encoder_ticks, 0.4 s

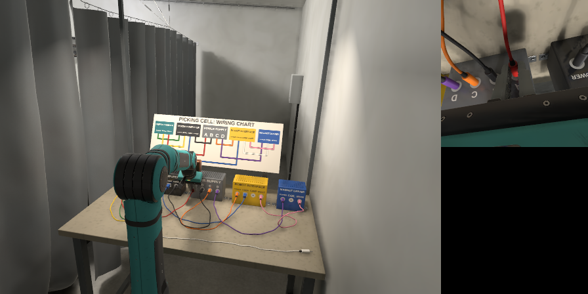R joints 6 -8 118 -5 40 8, 663 -71 69, 48 -10 -87, 19 98 -1, 12. Base. Camera -642 -194 721, 95 -1 -31, 0 -100 3
2112,1962,3392,1995,2504,2142,12,0,0,2048

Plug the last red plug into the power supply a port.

2114,1974,3382,1998,2498,2137,0,0,0,2048
